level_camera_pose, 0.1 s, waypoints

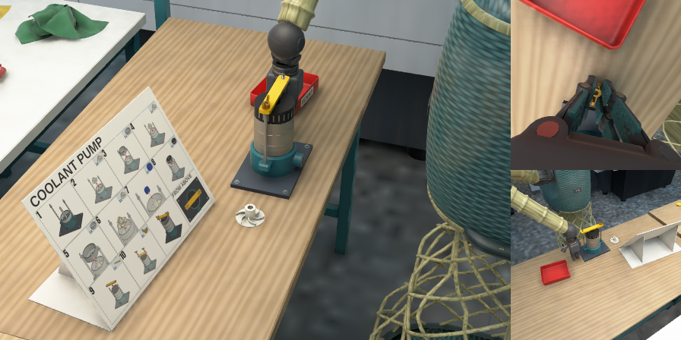R 76 1100 1627, 0 100 0, 95 0 -31, 12. Camera 1131, 0 61 79, 100 0 0
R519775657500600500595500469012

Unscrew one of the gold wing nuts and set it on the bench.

R519778657500600500595500469000
